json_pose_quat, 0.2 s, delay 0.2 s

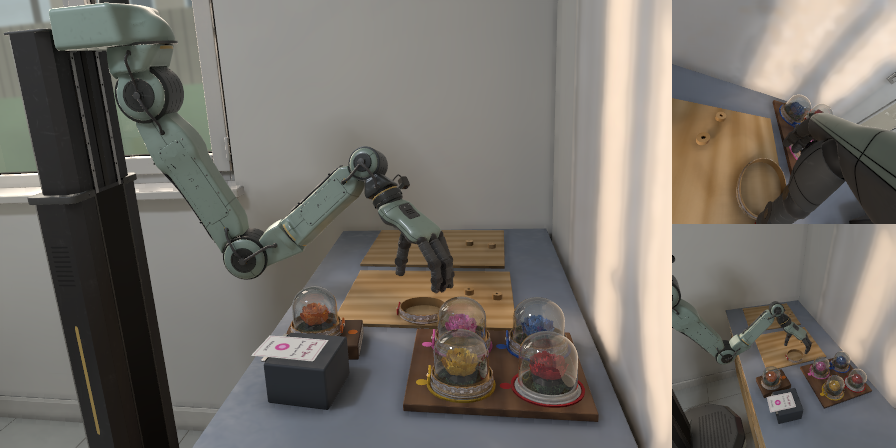R 647 -8 98, 0 0 -100, 81 -59 0, 106, tips 20 -6 149, 27 119 150, 5 119 150, -16 119 145. Base. Camera 750 -1186 550, -22 94 -27, 97 21 -8
{"arm": {"position": [0.647, -0.008, 0.098], "rotation": [0.000, 0.892, 0.452, 0.001], "gripper": 0.106, "thumb": [0.020, -0.006, 0.149], "index": [0.027, 0.119, 0.150], "middle": [0.005, 0.119, 0.150], "ring": [-0.016, 0.119, 0.145]}, "base": [0.000, 0.000, 0.000]}

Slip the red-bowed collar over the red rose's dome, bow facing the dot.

{"arm": {"position": [0.647, -0.008, 0.064], "index": [0.027, 0.118, 0.150]}}
